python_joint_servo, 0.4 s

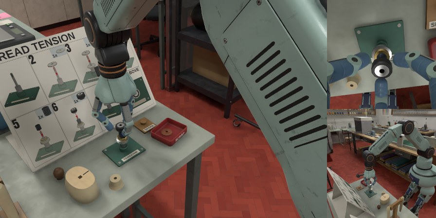R joints -2 38 82 -1 53 119, 567 19 91, 0 0 -100, -45 -89 0, 35, tips 0 -25 147, 22 12 147, -22 12 147. Torso joints 286. Base. Camera 35 195 527, 71 -40 -58, -50 -87 -1
arm.servo_j([-0.035, 0.656, 1.438, -0.009, 0.917, 2.075])
arm.gripper.move(0.035)
arm.move_thumb(0.000, -0.025, 0.147)
arm.move_index(0.022, 0.012, 0.147)
arm.move_middle(-0.022, 0.012, 0.147)
torso.move(0.286)
base.move(0.000, 0.000, 0.000)

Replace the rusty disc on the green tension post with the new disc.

arm.servo_j([-0.033, 0.655, 1.439, -0.003, 0.915, 1.172])
arm.move_thumb(0.000, -0.026, 0.147)
arm.move_middle(-0.023, 0.013, 0.147)
